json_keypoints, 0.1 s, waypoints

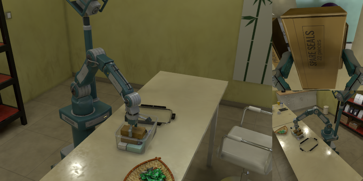R 579 -56 937, 0 0 -100, 40 -92 0, 70. Base. Camera 1515 -963 1807, -64 64 -43, 71 70 -2
{"arm": {"points": [578.6, -56.1, 1057.1, 560.7, -15.3, 936.9, 597.0, -97.6, 937.2]}, "base": [0.0, 0.0, 0.000]}

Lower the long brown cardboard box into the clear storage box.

{"arm": {"points": [578.9, -55.5, 1073.8, 560.3, -14.8, 953.7, 596.5, -97.1, 953.9]}, "base": [0.0, -0.4, 0.000]}
